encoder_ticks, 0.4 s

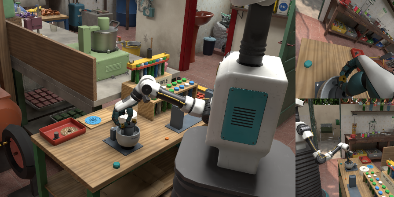R joints 5 34 107 46 -73 -14, 462 -337 143, 1 1 -100, 91 42 1, 13, tips 15 32 124, 24 59 125, 7 61 125, -10 43 56, -22 42 50. Torso joints 447. Base. Camera 47 845 881, 22 -87 -43, -96 -28 6
2105,2440,3270,2569,1223,1886,13,15,32,124,24,59,125,7,61,125,-10,43,56,-22,42,50,447,0,0,2048

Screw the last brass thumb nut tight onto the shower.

2098,2424,3281,2520,1226,1938,0,17,49,119,22,52,122,6,53,122,-11,43,56,-22,42,50,447,0,0,2048
